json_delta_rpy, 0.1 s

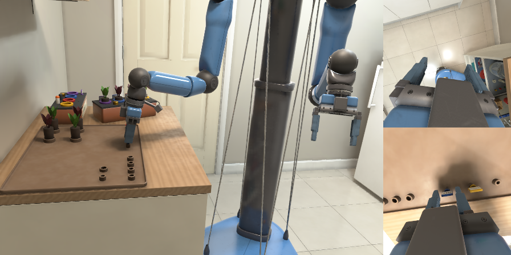R 425 -410 47, 10 -14 -98, -81 -59 0, 40. L 410 273 177, 37 7 -93, 17 -99 -1, 94. Base. Camera 1378 248 495, -87 -37 -33, -41 91 5

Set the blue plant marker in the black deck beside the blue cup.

{"right": {"grip": 0.25}}
